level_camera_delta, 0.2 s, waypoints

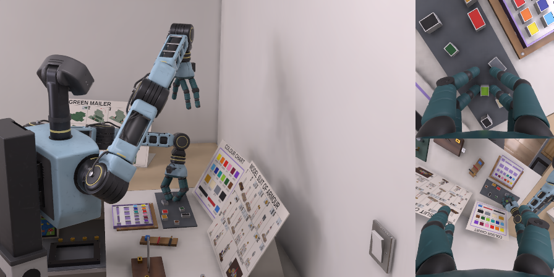R -77 468 1845, 0 100 0, -63 0 78, 112, tips 19 -66 131, 19 66 131, -19 66 131, -19 -66 131. L -112 906 2039, -10 96 -28, -94 0 35, 15, tips 19 15 131, 19 -16 131, -19 -16 131, -19 16 131. Base. Camera 931, 1 31 95, 100 -2 0

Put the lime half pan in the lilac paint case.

R500500500500500500500t500500500i500500500m500500500r500500500 L500502500500500500492t500496499i500506498m500506498r500494498 B500500500
